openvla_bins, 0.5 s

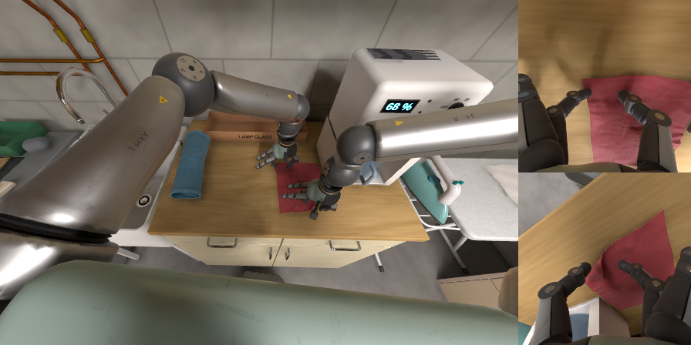R 189 110 600, 0 49 87, -90 -38 22, 40, tips 0 -30 145, 23 103 129, 0 28 147, -23 100 132. L 98 -32 741, 1 53 85, 100 4 -3, 40, tips 0 30 145, 23 -102 130, 0 -28 147, -23 -102 129. Base. Head 6 54. Camera 597, 0 -59 -81

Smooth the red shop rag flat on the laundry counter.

119 136 122 111 165 189 81 128 128 128 128 128 128 128 128 128 128 128 128 128 128 128 128 128 128 92 128 127 129 128 128 128 128 128 128 128 128 128 128 128 128 128 128
